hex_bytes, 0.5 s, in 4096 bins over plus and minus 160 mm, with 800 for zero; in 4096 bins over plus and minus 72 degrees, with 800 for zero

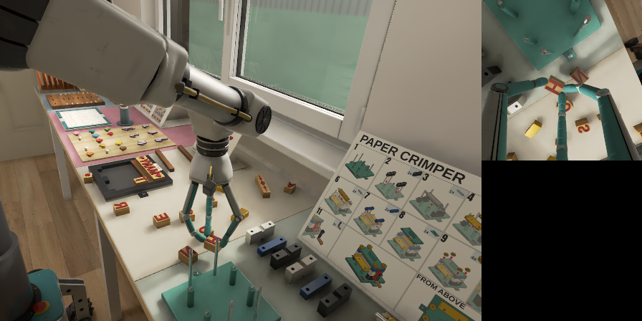R -31 445 524, 0 100 0, -89 0 46, 24, tips 0 -37 200, 7 5 200, -7 5 200. Base. Camera 495, 4 44 90, 100 -9 0

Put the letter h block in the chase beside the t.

663B477437FD804264F28800800800800800800800800800800800800
